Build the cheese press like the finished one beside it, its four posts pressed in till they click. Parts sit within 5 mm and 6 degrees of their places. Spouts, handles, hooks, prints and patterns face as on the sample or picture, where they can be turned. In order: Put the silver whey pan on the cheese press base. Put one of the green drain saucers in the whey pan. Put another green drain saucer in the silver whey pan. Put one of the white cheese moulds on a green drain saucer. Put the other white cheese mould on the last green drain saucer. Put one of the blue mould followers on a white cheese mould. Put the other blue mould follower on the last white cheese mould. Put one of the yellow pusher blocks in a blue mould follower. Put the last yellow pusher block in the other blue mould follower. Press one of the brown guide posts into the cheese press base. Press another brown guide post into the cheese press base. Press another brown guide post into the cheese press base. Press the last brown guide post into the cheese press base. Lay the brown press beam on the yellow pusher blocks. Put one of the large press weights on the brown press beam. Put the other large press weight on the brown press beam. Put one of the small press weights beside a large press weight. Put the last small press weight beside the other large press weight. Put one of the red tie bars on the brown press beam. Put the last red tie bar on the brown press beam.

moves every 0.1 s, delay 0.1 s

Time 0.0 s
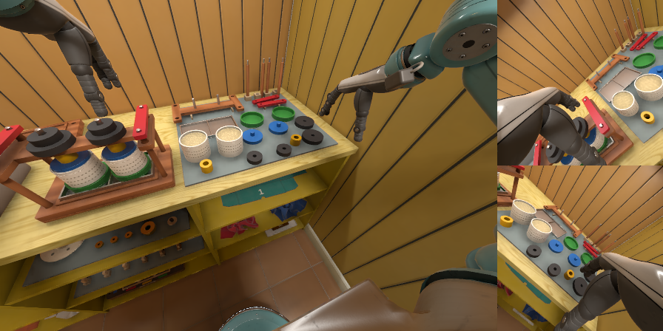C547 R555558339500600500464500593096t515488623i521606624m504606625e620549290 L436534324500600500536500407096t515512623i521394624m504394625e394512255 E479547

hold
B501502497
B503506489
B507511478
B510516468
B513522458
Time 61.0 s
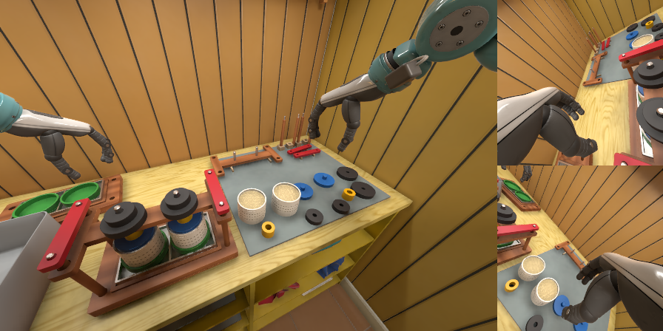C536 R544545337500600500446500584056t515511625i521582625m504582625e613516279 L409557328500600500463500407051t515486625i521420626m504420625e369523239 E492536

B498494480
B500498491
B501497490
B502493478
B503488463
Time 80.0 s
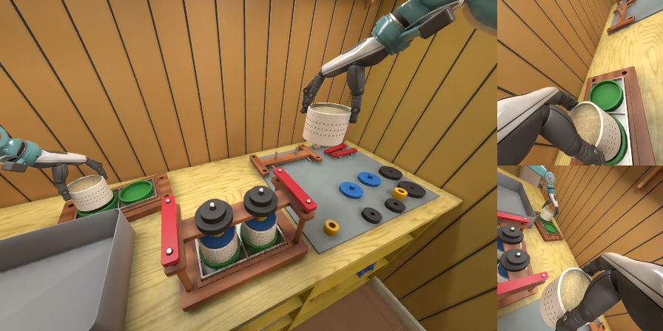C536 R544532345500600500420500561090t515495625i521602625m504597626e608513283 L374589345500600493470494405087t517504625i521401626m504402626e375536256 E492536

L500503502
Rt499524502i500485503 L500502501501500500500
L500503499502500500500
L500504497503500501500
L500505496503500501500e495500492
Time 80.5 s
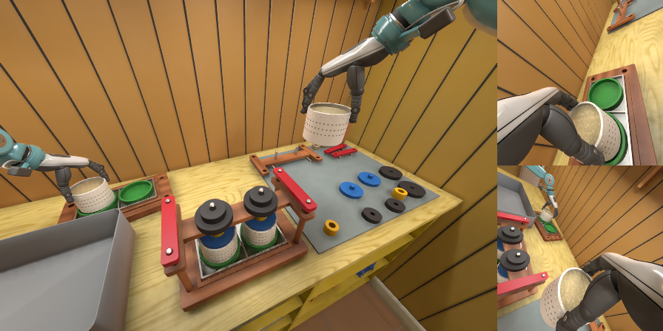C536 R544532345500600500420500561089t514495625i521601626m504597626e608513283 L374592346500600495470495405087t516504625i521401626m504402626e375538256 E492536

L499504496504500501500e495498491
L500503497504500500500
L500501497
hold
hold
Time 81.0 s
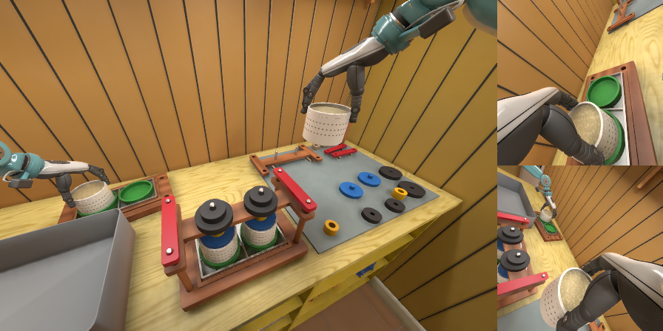C536 R544532345500600500420500561089t514495625i521600626m504597626e608513283 L374595344499600500470500405087t516504625i521401626m504402626e372538252 E492536

hold
Rt501524502m500489500 L500500499t500486502i499508502m500506500
L500501499t500495501i500503501m500502500
Lt500501500i500500501m500499500
Lt500501500i500499500m500499500
Lt500501500m500498500
L500499500t500501500i500499500m500497500
L500491500t500504499i500498499m500494500
L501482499t500504499i500498499
L508473495m500496500
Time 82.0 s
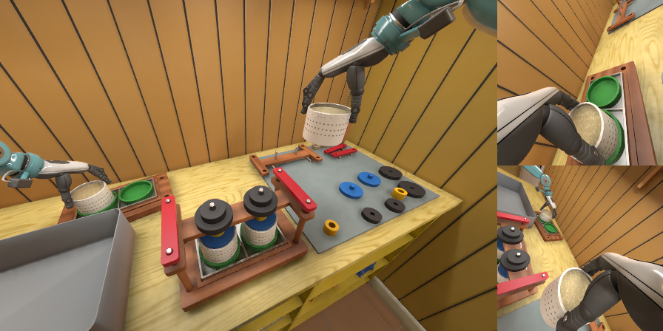C536 R544532345500600500420500561089t514495625i521600626m504597626e608513283 L374594344499600500470500405096t516509624i522396625m504398626e372538251 E492536

L517469491500499500500
Rt502524502 L530473486500498500500
L540478481500497499500t500498501i499500500m501502500
L544481479500497499500t500496501i500502500m501505499e496489482
L545482479500498499500t500495501e497490486
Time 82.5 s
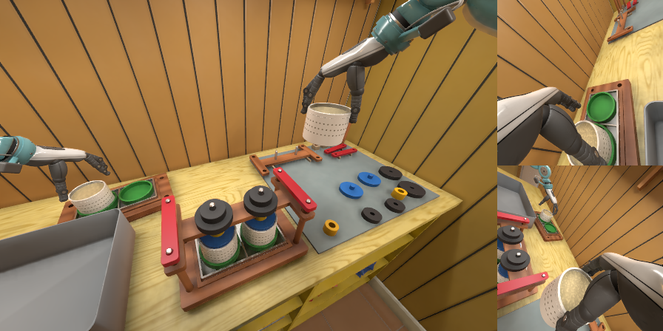C536 R544532345500600500420500561089t515495625i521600626m504597626e608513283 L386580339499600500473500404096t516512623i521399626m504394626e370532244 E492536

L545482479500498499500t499494501i500500499m500504500e499491491
L541483480499498499500m500504500e500490493
L533486484499498499500t500497500e501493498
L523490489t500501500i500493498m500501500e501496500
L512496494t500496501i500497499m500502500e501496500
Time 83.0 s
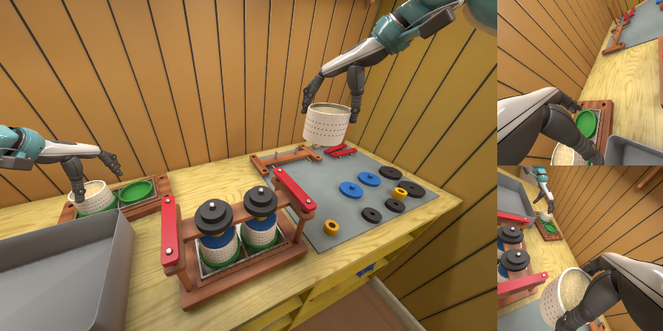C536 R544532345500600500420500561089t516495625i521600626m504597626e608513283 L407571328500600500477500403086t515504625i521405627m504402625e369527240 E492536

Lt500500499i500497498m499500500e500498499
hold
hold
hold
Lt500501500
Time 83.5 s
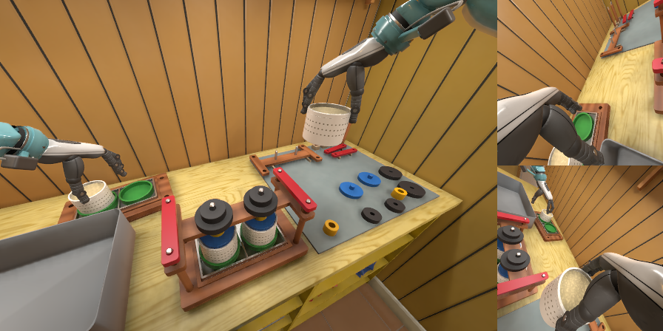C536 R544532345500600500420500561089t516495625i521600626m504597626e608513283 L410570327500600500477500403085t515504624i520405627m504402625e370527240 E492536

B500501504
Li501495498 B499506517
Li501495498 B498513535
R496498499500500500500 L497500499i501495498 B497520550
Li500495498 B496524560
Rt499524502 Li500495498 B496525563
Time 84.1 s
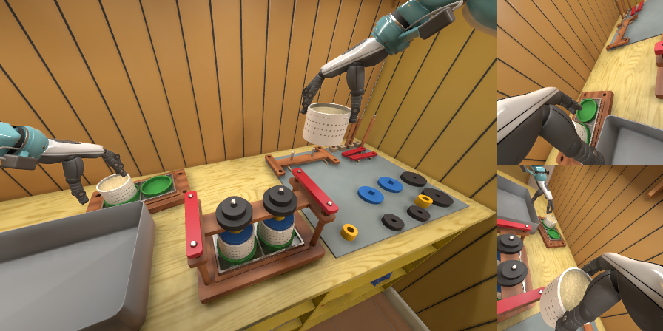C536 R544532345500600500420500561089t516495625i521600626m504597626e608513283 L410570327500600500477500403086t515504624i521405627m504402625e369527240 E492536

Li500495498 B496523559
Lm501500500 B497519549
B498513535
B499506517
B500503510
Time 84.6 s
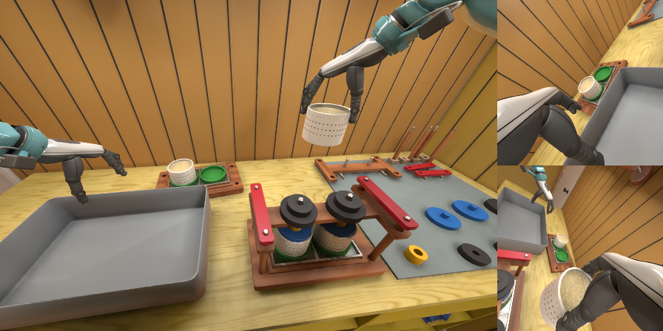C536 R544532345500600500420500561089t515495625i521601626m504597626e608513283 L410570327500600500477500403086t515504624i521404627m504402625e370527240 E492536

B502507519
B503514537
B503520552
B503524561
B504524563
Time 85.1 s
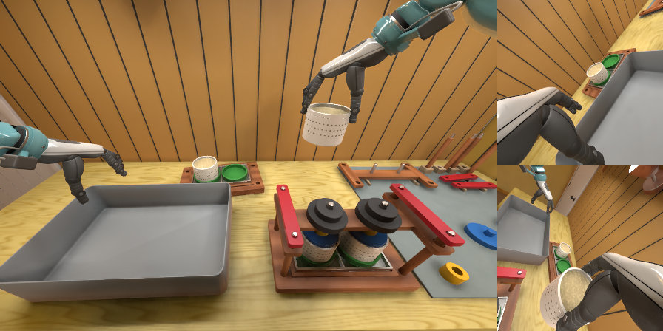C536 R544532345500600500420500561089t515495625i521600626m504597626e608513283 L410570327500600500477500403086t515504624i521404627m505402625e370527240 E492536

B504522559
B503519550
B502513535
B501506517
hold
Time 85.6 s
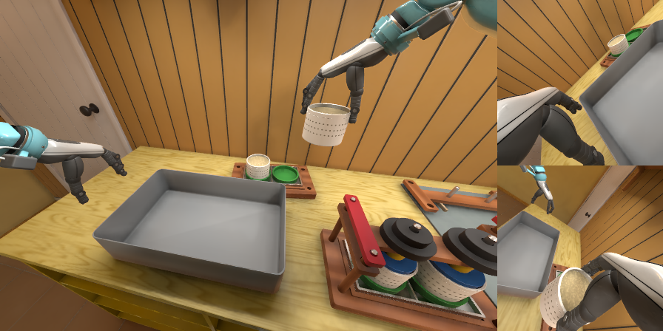C536 R544532345500600500420500561089t515495625i521600626m504597626e608513283 L410570327500600500477500403086t515504624i521404627m505402625e370527240 E492536

hold
Rt501523502i499488503
hold
hold
hold
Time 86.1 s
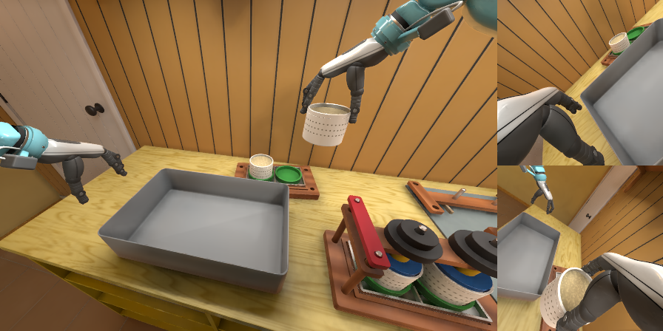C536 R544532345500600500420500561089t515495625i521602625m504597626e608513283 L410570327500600500477500403086t515504624i521404627m505402625e370527240 E492536

R499508506500501500500
R498519514499503500500
R497530523499504500500
R496537528499505500500
R496542530499506499500e490510514
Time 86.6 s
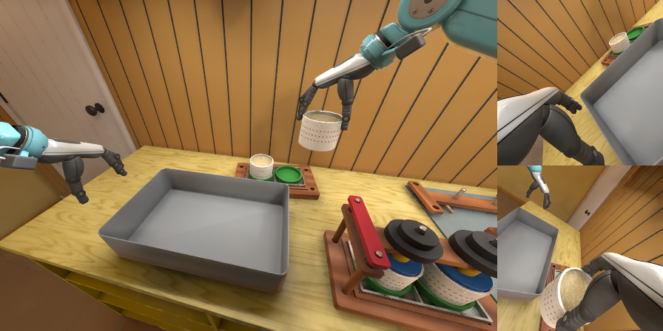C536 R543540351500600499423500563089t515495625i521602625m504597626e607515286 L410570327500600500477500403086t515504624i521404627m505402625e370527240 E492536

R496543530499507499500
R496542531499507500500
R496542531499506500500
R496542531499506500500
R496542531500506500500e480516518
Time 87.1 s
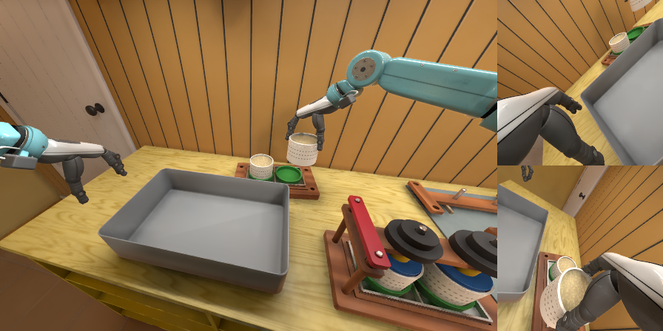C536 R541563367500600496430503572089t515495625i521602625m504597626e600523295 L410570327500600500477500403086t515504624i521404627m505402625e370527240 E492536

R496541530500506500500e478516517
R496538528499506500500e476517516
R497530523499505499500
R498521516500503499500
R498509508
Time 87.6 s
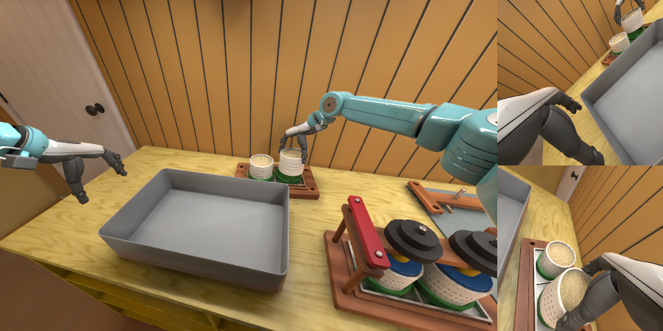C536 R539585382500600493438505579089t515495625i521602625m504597626e588532304 L410570327500600500477500403086t515504624i521404627m505402625e370527240 E492536

hold
hold
hold
hold
hold
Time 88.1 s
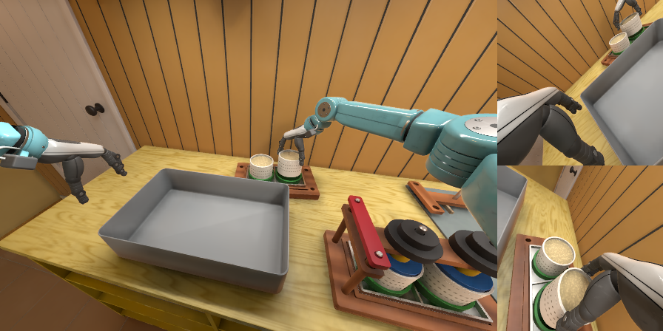C536 R539588384500600494439505579089t515495625i521602625m504597626e586534305 L410570327500600500477500403086t515504624i521404627m505402625e370527240 E492536

hold
hold
hold
R500497500
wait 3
R500501500
R500504500
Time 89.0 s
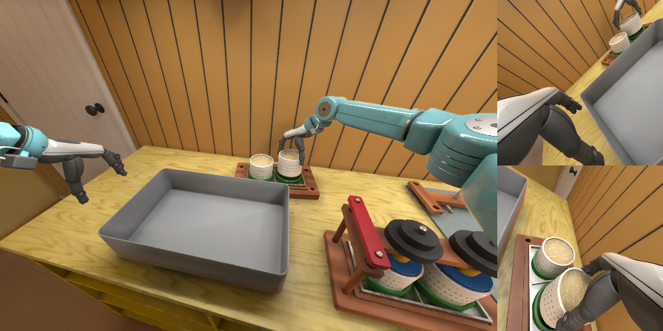C536 R539587384500600494439505579089t515495625i521602625m504597626e586534305 L410570327500600500477500403086t515504624i521404627m505402625e370527240 E492536

R500506500
R500505500
R500504501
R500503502
R500502501501500500500
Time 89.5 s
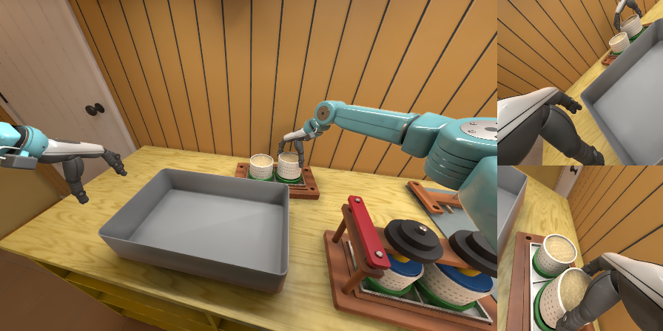C536 R539591385500600494439505579089t515495625i521602625m504597626e586536305 L410570327500600500477500403086t515504624i521404627m505402625e370527240 E492536

R500503499502500500500
R501504498503500500500
R501505497504500501500
R500505497504500501500
R500504496503500501500i500485503m500490500
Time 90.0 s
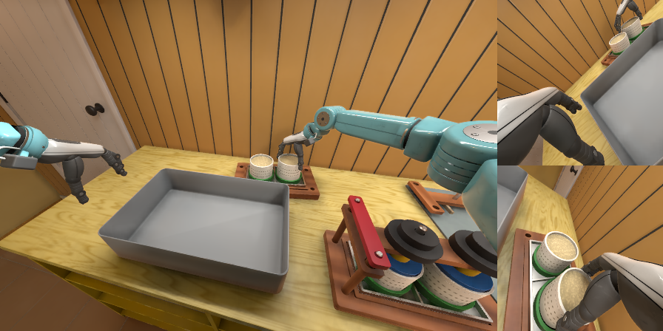C536 R539593385500600498439501579089t515495625i521602625m504597626e588537304 L410570327500600500477500403086t515504624i521404627m505402625e370527240 E492536

R500501497502500500500
hold
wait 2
R500500500t500512502i499494502m500495500
R500501500t500499500i500499500m500499500
Ri500501500m500501500
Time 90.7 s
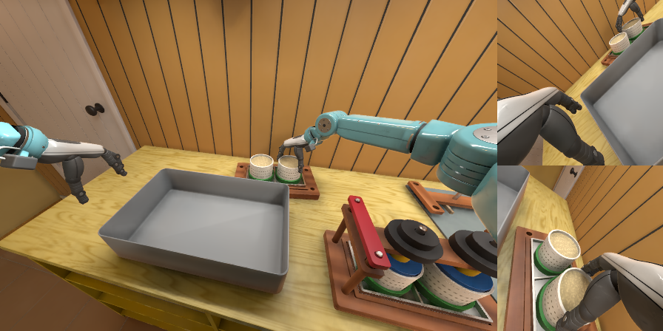C536 R539595384499600502439498579091t515493624i521602626m504597626e591537303 L410570327500600500477500403086t515504624i521404627m505402625e370527240 E492536

Rt500499500i500501500m500502500
Ri500501500m500502500
R500499500t500499500i500501500m500503500
R500491500t500497499m500506500
R500481499t501497499i500501500m500506500
R501470493i500502499m500504499e506481494
R501463486t500506501i499498500m501499499
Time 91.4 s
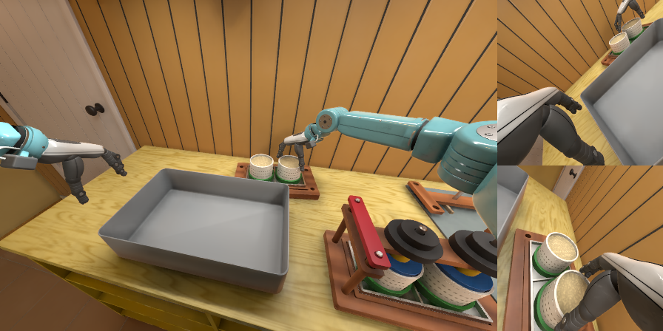C536 R539591384500600501439499579096t515489623i522604625m504604626e591536303 L410570327500600500477500403086t515504624i521404627m505402625e370527240 E492536

R503460476t500510502i499492501m501492500
R504461467i500492501m500488500
R504461464499501500500t500506500i500494500m500490500
R503461463t500504500i500495500m500496500
R503461463t500503500m500498500e518480478
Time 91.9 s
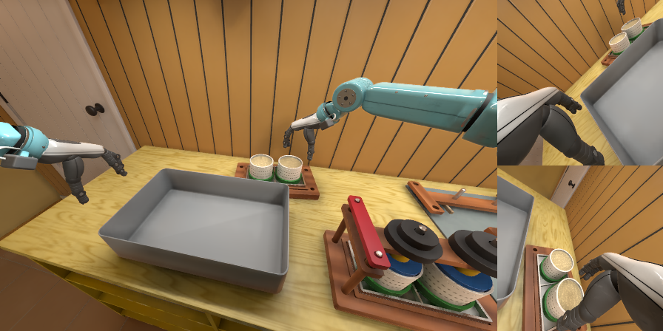C536 R541571371500600502439498580082t515498625i521596625m504594625e601524295 L410570327500600500477500403086t515504624i521404627m505402625e370527240 E492536

R504461463t500505501i500496501m500497500
R504462464t500501500i500499500m500499500
R503464466498500500500t500504500i500497500m500499500
R502471473t500508500i500495500m500498500
R501479481t500499500i500501500m500501500
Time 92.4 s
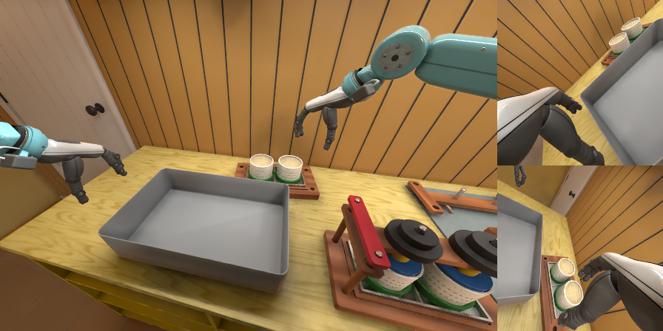C536 R542551351499600501440499580073t516503625i521591626m504591625e610516283 L410570327500600500477500403086t515504624i521404627m505402625e370527240 E492536

R501490490
hold
hold
hold
hold
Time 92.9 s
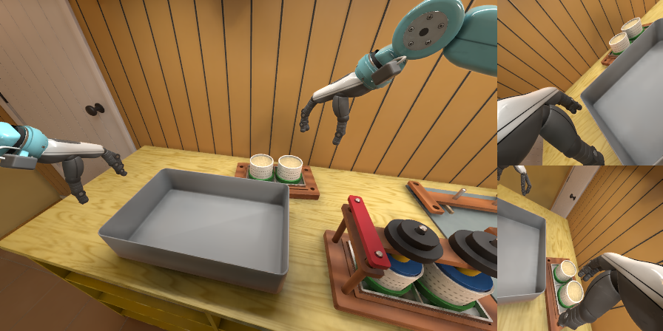C536 R543545346500600500440500580075t515502625i521592626m504592625e611515281 L410570327500600500477500403086t515504624i521404627m505402625e370527240 E492536

hold
R500500501
hold
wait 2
B499497496
B498490484
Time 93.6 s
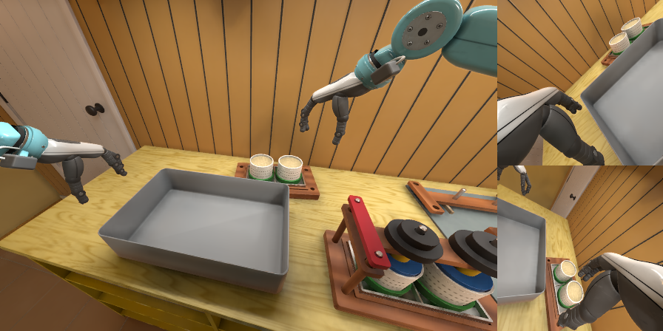C536 R543545346500600500440500580075t515502625i521592626m504592625e611515281 L410570327500600500477500403086t515504624i521404627m505402625e370527240 E492536

B496480468
B494471452
B491465441
B490461436
B490461435
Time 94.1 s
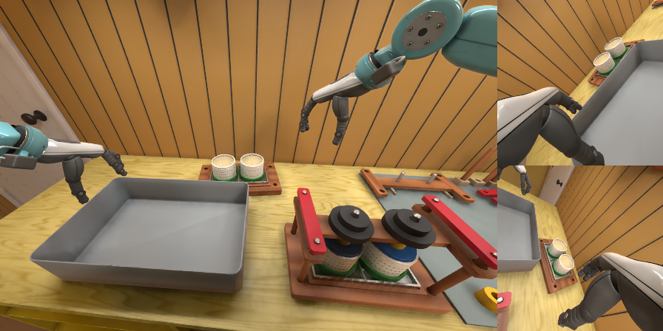C536 R543545346500600500440500580075t515502625i521592626m504592625e607514284 L410570327500600500477500403086t515504624i521404627m505402625e367527236 E492536

B491463439
B492468447
B494476460
B497486476
B499494490
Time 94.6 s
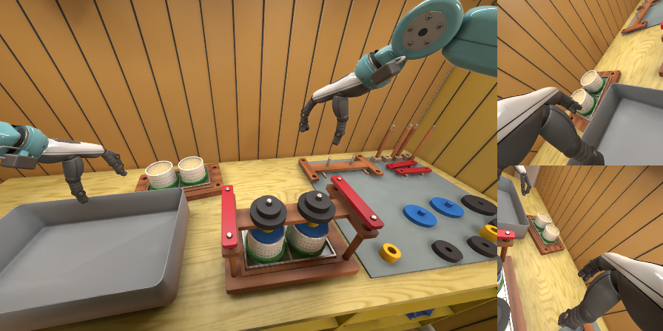C536 R543545346499600500440499580075t515502625i521592626m504592625e609515282 L410570327500600500477500403086t515504624i521404627m505402625e368527239 E492536

B501494488
B503485474
B504474456
B505466444
B505461436
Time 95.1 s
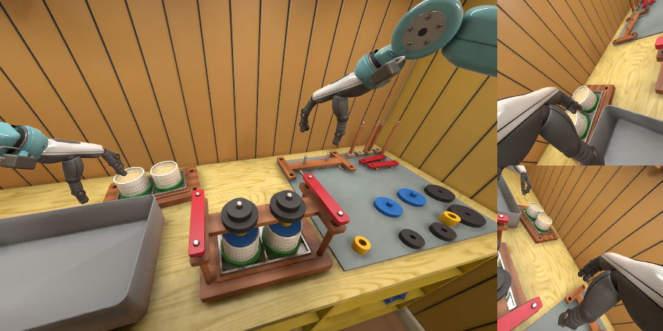C536 R543545346500600500440500580075t515502625i521592626m504592625e607514283 L410570327500600500477500403086t515504624i521404627m505402625e367527236 E492536

B505460434
B505462437
B504467445
B503475456
B502484472
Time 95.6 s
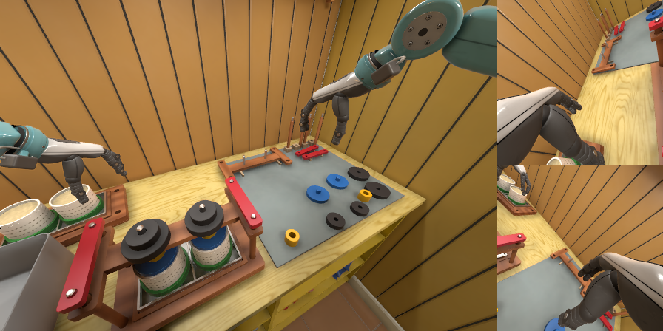C536 R543545346499600500440500580075t515502625i521592626m504592625e608515282 L410570327500600500477500403086t515504624i521404627m505402625e367526237 E492536

B501493488
B503495490
B507489477
B512479459
B516471446
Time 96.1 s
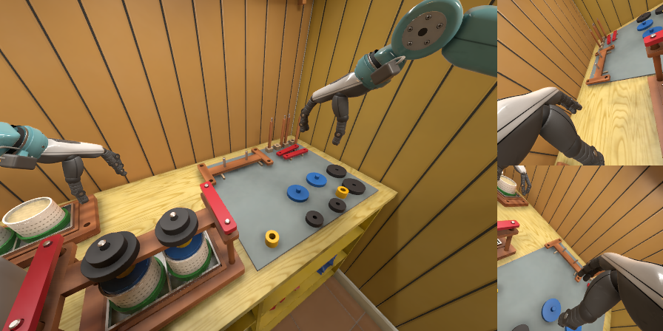C536 R543545346500600500440500580075t515502625i521592626m504592625e610515283 L410570327501600500477500403086t515504624i521404627m505402625e369527237 E492536

B518466437
B518464434
B518465436
B516469443
B513476454
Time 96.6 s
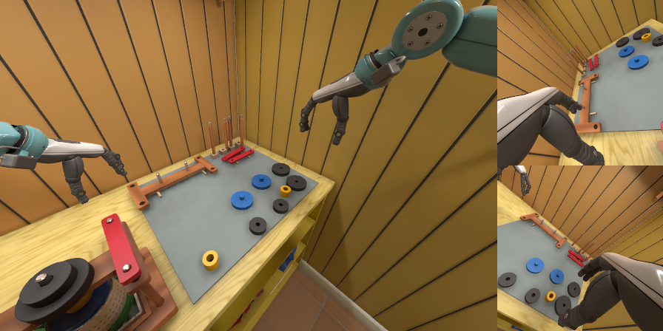C536 R543545346499600500440500580075t515502625i521592626m504592625e607515282 L410570327500600500477500403086t515504624i521404627m505402625e367527235 E492536

B509484468
B504493485
hold
hold
hold
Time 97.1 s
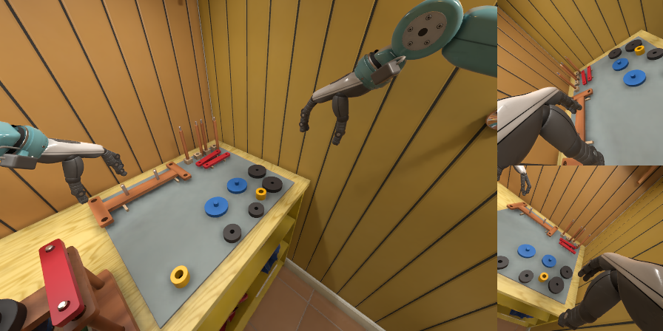C536 R543545346499600500440500580075t515502625i521592626m504592625e611515281 L410570327500600500477500403086t515504624i521404627m505402625e370527240 E492536

hold
hold
hold
R491508504500501500500m500498500
R483518510500503500500t500505500i500494500m500493500
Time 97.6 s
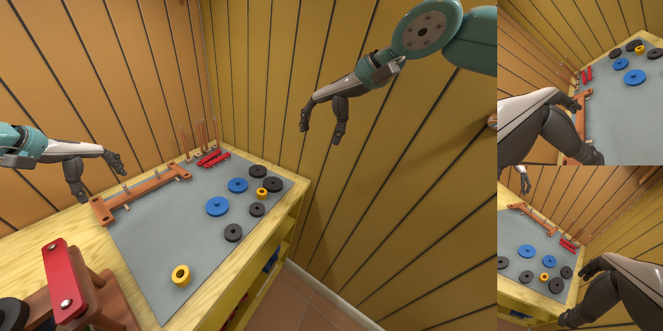C536 R543545346500600500440500580075t515502625i521592626m504592625e611515281 L410570327500600500477500403086t515504624i521404627m505402625e370527240 E492536

R473528515500504500500t500510500i500489500m500488500
R466533518500505500500i500490500m500488500
R463537519500506500500t500509500i500490500m500488500
R463538519500506500500t500508500i500489500m500489500e469501523
R463538520501505500500t500509500i500495500m500495500e465502523
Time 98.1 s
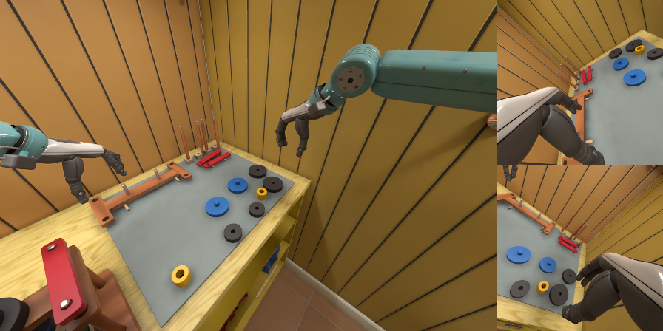C536 R526562355500600499447501585048t515513625i521578626m504576626e601515291 L410570327500600500477500403086t515504624i521404627m505402625e370527240 E492536

R463537520501505500500t500509500i500494500m500496500
R462537520501506500500t500504499i500494499m500496499
R462537520501506500500i500497500m500499500
R463537520501506500500t500501500
R463537520500506500500m500501500
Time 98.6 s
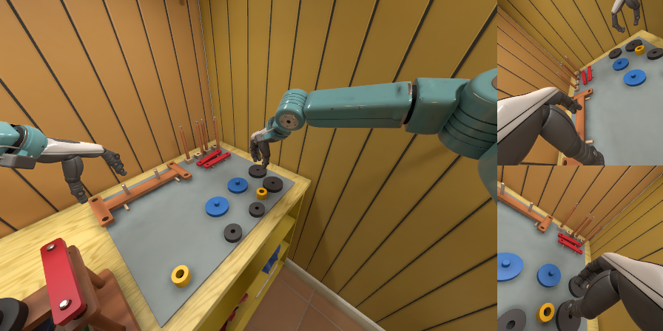C536 R506581365500600500456501590033t516522624i521570626m504570625e580519303 L410570327500600500477500403086t515504624i521404627m505402625e370527240 E492536

R463537520500506500500e453521512
R465535519501505500500
R472528516501504500500
R480519511501503501500
R490509506501502501500
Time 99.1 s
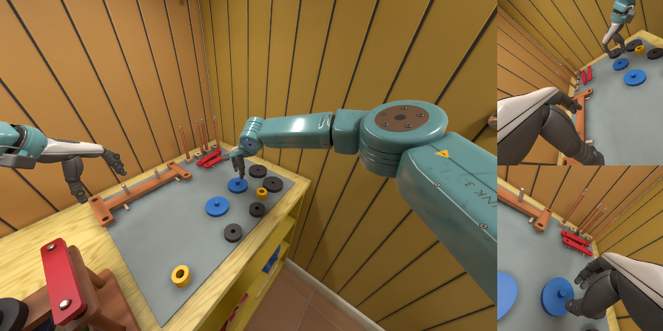C536 R489599374501600499464501593032t516523625i521570626m504570625e556532309 L410570327500600500477500403086t515504624i521404627m505402625e370527240 E492536

hold
hold
hold
hold
R500508501
R500517501
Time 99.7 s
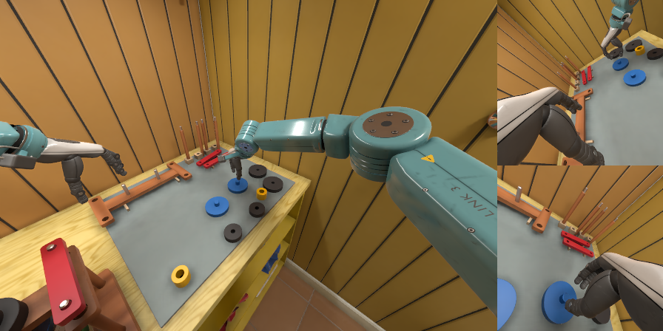C536 R488600375500600500465500594032t516523625i521570626m504570625e553534310 L410570327500600500477500403086t515504624i521404627m505402625e370527240 E492536

R500520500
R500517500t499504499i500496499m500498500
R500515500t499506499i500493499m500495500
R500512500t500505500i500494500
R500507500t500504500i500496500m500495500
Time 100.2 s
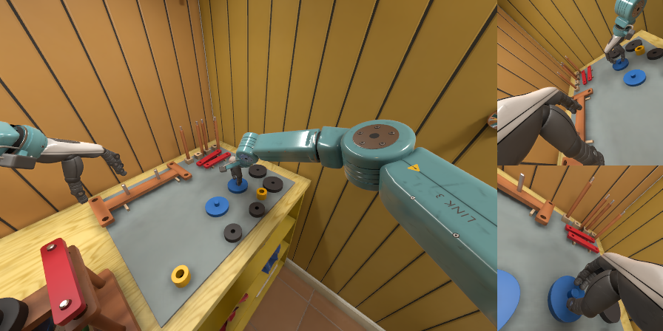C536 R488609376500600500465500594024t515527624i521565625m504567625e552539310 L410570327500600500477500403086t515504624i521404627m505402625e370527240 E492536

Rt500503500i500496500m500495500
Rt500504500i500495500m500495500
R500500500m500495500
Rt500504500i500495500m500495500
Rt500499500i501500500m500495500
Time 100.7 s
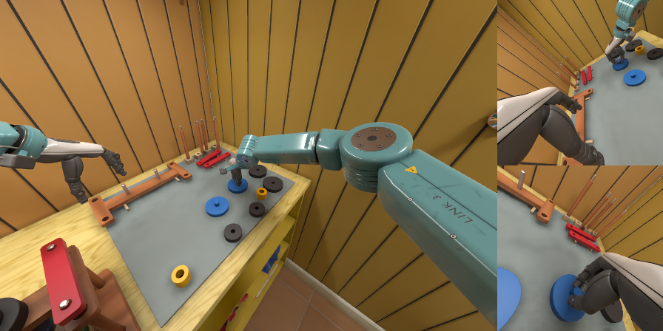C536 R488611376500600500465500594013t515531624i521560626m504559625e552540310 L410570327500600500477500403086t515504624i521404627m505402625e370527240 E492536

Rm500495500
Rt500503499i500497499m500500499
Rt501509498i499494499m500500499
Rt500508498i499496499
Ri500496499
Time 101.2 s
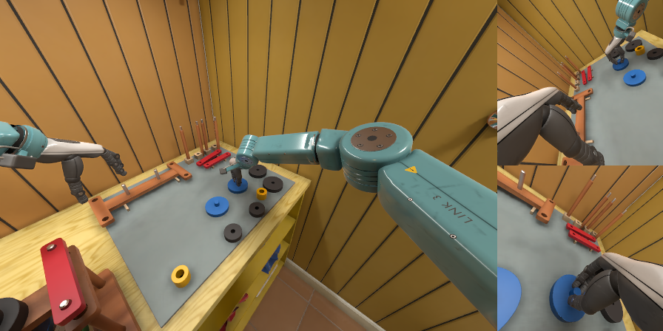C536 R488611376500600500465500594011t515532624i521558626m504557625e552540310 L410570327500600500477500403086t515504624i521404627m505402625e370527240 E492536

hold
Rt501506499
hold
Ri499495498m500498499
hold
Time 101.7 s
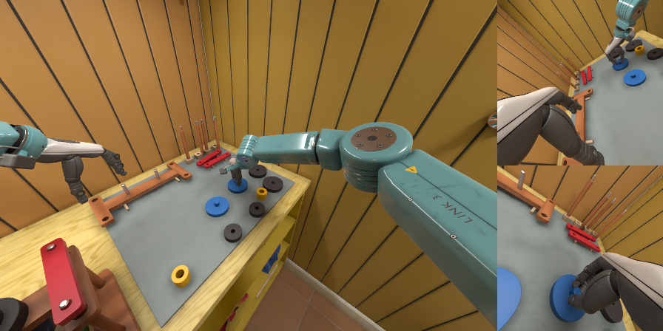C536 R488610376500600500465500594011t515532624i522558626m504558625e552540310 L410570327500600500477500403086t515504624i521404627m505402625e370527240 E492536

R500499500t501507498 L502501501t500497500i500495498m500503500
R500494500 L511505504t500492500i500500498m500509500
R501486500e501488499 L522511507500501500500t500488500i500504498m500512500
R505476497 L534517511500502500500t500489500i500506499m500512500
R511468491 L543521515500503500500t500489500i500508499m500512500
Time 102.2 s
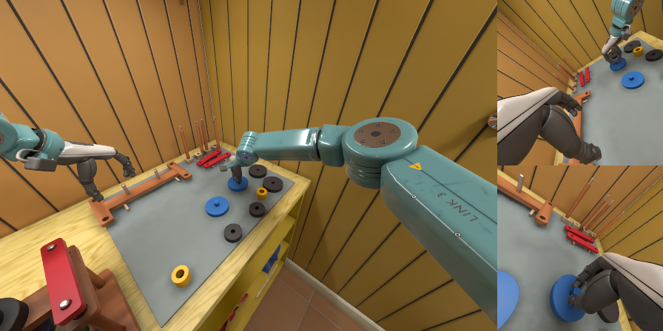C536 R488607376500600500465500594011t515532624i521558625m504557625e552538310 L417573329500600500476500403070t515495625i521407626m505412625e371526243 E492536

R519462485t501507498i500494498 L548524516500503500500t500489500i500511500m500512500e520493536
R525458481t501508498 L550524516t500490500i500511500m500512500
R528456479 L549524516500502500500t500491500i500512500m500505500
R528456479e534468486 L548524517501503500500t500498500i500512500m500504500
R527456479e533471484 L548524517501503499500t500498500i500505500e530504536
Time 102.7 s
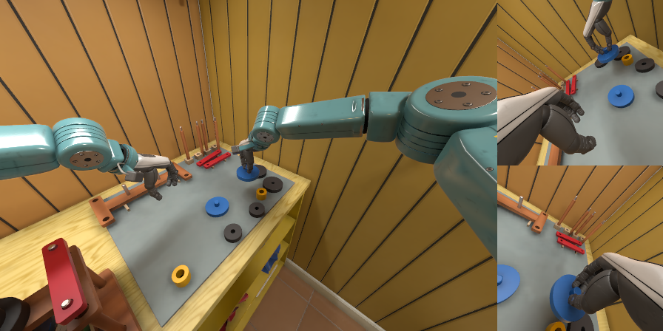C536 R499586367500600501465499594011t515532624i522558625m504557625e568523307 L442586338500600499472499404039t515480625i521423625m505428625e382524263 E492536

R528456478e533476482 L548524516500503499500t500500499i500502500m499500500e535505534
R528456478e532479481 L548523516500502500500t500495499i500502499m500502499
R528456478e531481479 L545523515501502500500t500498500i500503500m500501500
R528456479e528482478 L536518512501502500500t500498500
R528456479 L525513508t500491499i500506499m500503500
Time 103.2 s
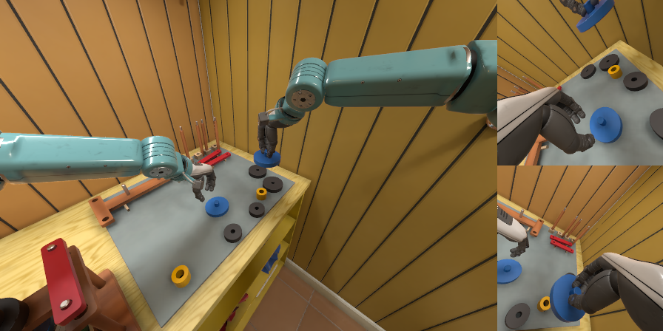C536 R514563355500600501465499594011t515532624i522558625m504557625e585510297 L467598346500600499467499406032t515477624i521429625m504430625e401527280 E492536

R527456479 L513506505t500499500i500501500m500501500
R525459480 Li500499500m500499500
R520467484
R514477489
R508488495 L500500500
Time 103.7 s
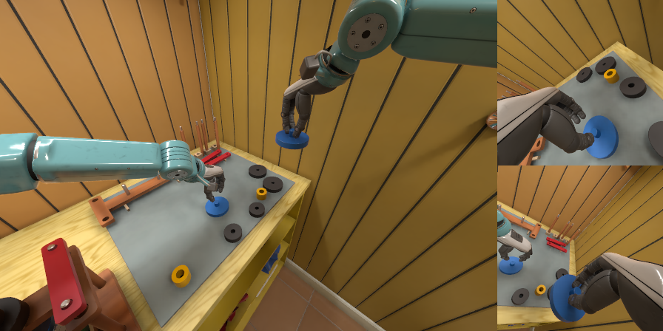C536 R527542346500600500465500594011t515532624i522558625m504557625e598505286 L472600348500600500467500406030t515475624i521430625m504430625e407530285 E492536

hold
hold
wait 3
L499500500
L498500500
hold
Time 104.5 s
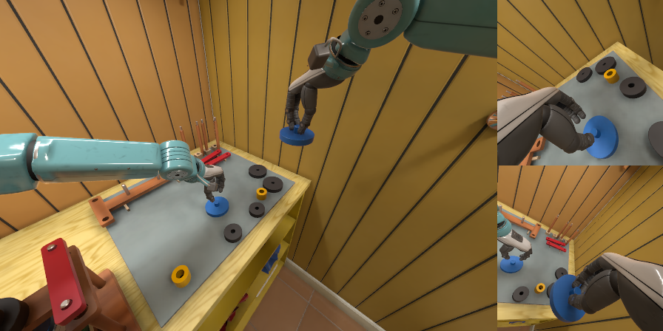C536 R528540345500600500465500594011t515532624i522558625m504557625e599504285 L472600348500600500467500406031t515476624i521430625m504430625e407530284 E492536

hold
hold
L500508500
L500516500
L501520500
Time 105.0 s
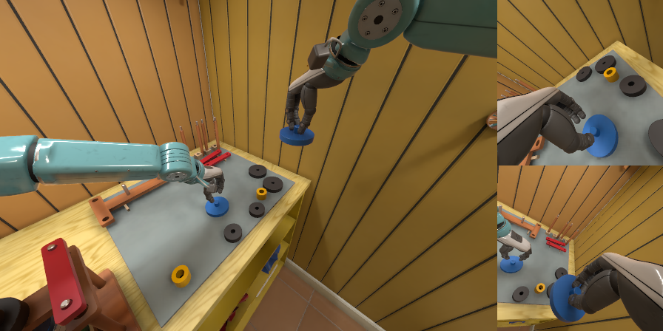C536 R528540345500600500465500594011t515532624i522558625m504557625e599504285 L471603348500600500467500406031t515476624i521430625m504430625e406531285 E492536

L501518500t500498500i500502500m500502500
L500515500t500496500i500504500m500505500
L500511500
L500507500t500497500i500504500m500505500
Lt500497500i500504500m500505500
